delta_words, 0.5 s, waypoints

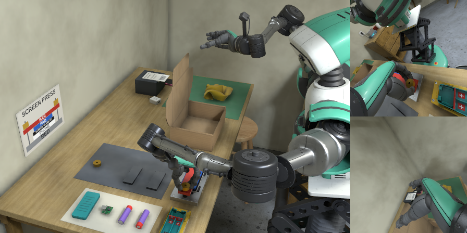R 127 466 1348, -92 30 27, 27 -4 96, 96, tips 15 -12 123, 21 106 124, 4 106 125, -13 107 122, -28 104 102. L 47 766 885, 0 100 -1, -89 0 -45, 20, tips 15 -30 124, 23 -63 125, 7 -65 125, -10 -43 56, -22 -42 51. Base. Camera 826, 1 51 86, 100 -2 0

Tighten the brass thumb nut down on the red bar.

R right 1 down 1 L left 1 down 1 cw 51 close 15t500498499i500502500m500502499r500500500l501500500 B500500500
